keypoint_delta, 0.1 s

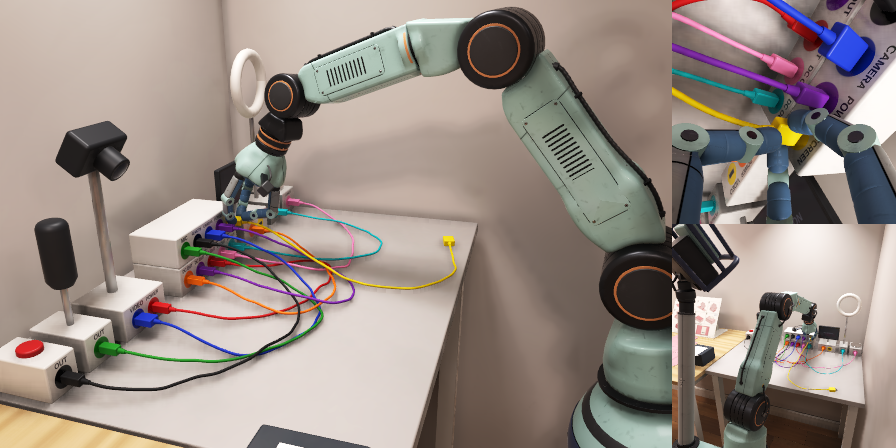R -185 360 1029, -45 88 14, -84 -47 27, 12, tips 0 -11 135, 16 3 148, -15 2 147. Base. Camera 446, -1 35 94, 100 2 0

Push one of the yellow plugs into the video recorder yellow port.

R501502500487493505509505498t500506498i483498492m518498491 B500500500
